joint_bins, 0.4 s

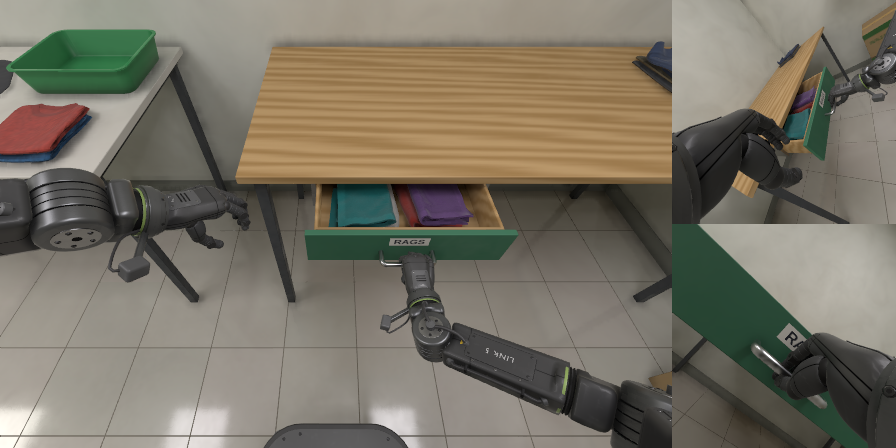R joints 17 41 -68 100 -57 -56 107, 497 -158 694, 67 1 -74, 74 1 67, 0, tips 12 38 102, 18 42 105, 4 36 102, -9 39 100, -22 49 91. L joints 131 72 -146 135 69 -20 22, 418 169 922, 15 -19 -97, -63 74 -24, 35, tips 13 -16 104, 17 -63 105, 3 -63 105, -10 -63 102, -23 -65 91. Torso joints 657. Base. Head 0 52. Camera 127 0 1321, 61 0 -79, 0 -100 0

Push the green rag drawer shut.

142 116 134 104 135 144 127 1 128 128 128 128 128 128 128 128 128 128 128 128 128 128 128 128 128 128 128 128 128 128 109 128 128 128 128 128 128 128 128 128 128 128 128 128 128 128 128 128 128 128 128 128
